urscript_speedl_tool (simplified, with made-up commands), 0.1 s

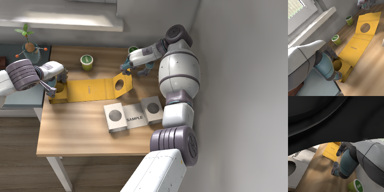R 70 951 667, -22 97 -3, -96 -22 -14, 14, tips 24 34 134, 26 82 135, 9 54 93. L -239 992 610, 1 100 0, -33 0 -94, 62, tips 21 -17 153, 30 -99 155, 6 -99 154. Base. Camera 1051, 11 86 51, 99 -12 0

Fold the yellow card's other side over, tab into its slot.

right: speedl(in_tool([-0.005, -0.006, 0.004, 0.00, 0.00, 0.00]), a=5)
right: rq_move(224)
right: set_thumb([0.000, 0.000, 0.000])
right: set_index([0.000, 0.000, 0.000])
right: set_middle([0.000, 0.000, 0.000])
left: speedl(in_tool([0.000, 0.000, 0.000, 0.00, 0.00, 0.00]), a=5)
left: rq_move(122)
left: set_thumb([0.000, 0.000, 0.000])
left: set_index([0.000, 0.000, 0.000])
left: set_middle([0.000, 0.000, 0.000])
set_base([0.000, 0.000, 0.00])
